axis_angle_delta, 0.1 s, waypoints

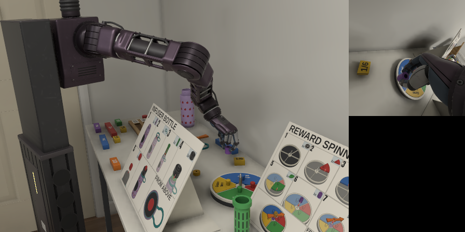R 394 -394 108, 0 0 -100, 25 -97 0, 15, tips 13 25 104, 20 52 105, 5 53 105, -8 36 47, -19 35 43. Base. Camera -424 -1174 596, 57 76 -31, 79 -62 -5

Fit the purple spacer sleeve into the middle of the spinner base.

position: -5.5 -9.9 -0.5; rotation: -0.02 0.01 -1.00 24.3; gripper: 0.1; thumb: 0.0 0.6 -0.1; index: 0.0 -0.3 0.0; middle: 0.0 -0.4 -0.1; ring: 0.0 0.0 -0.1; little: 0.1 -0.1 0.1
base: 0.0 0.0 0.0
